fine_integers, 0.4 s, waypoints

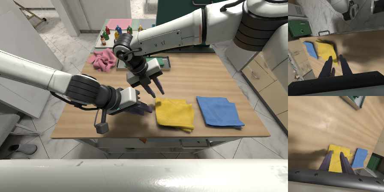R 443 -66 902, 1 -47 -88, 13 -88 46, 34. L 349 -7 902, 18 -58 -79, 0 80 -59, 30. Base. Head 0 55. Camera 142 0 1309, 57 0 -82, 0 -100 0
44303,-6553,90183,26501,1767,-351,3362,34861,-658,90208,-854,28171,-9274,3047,0,0,0,-13,9615

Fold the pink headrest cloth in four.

45126,-9100,92059,28704,5741,-625,3762,37018,5174,92606,-4719,28531,-7861,3647,-8,3,0,-10,9614
